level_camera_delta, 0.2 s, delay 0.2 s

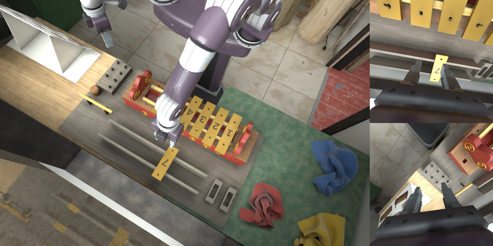R -259 659 585, 1 100 0, 44 0 -90, 50. L -32 750 219, -8 99 -13, 87 1 -49, 50. Base. Camera 1675, 4 93 35, 100 -5 0

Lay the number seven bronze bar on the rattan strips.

R500500500500500500500 L502525440501500499500 B500500500
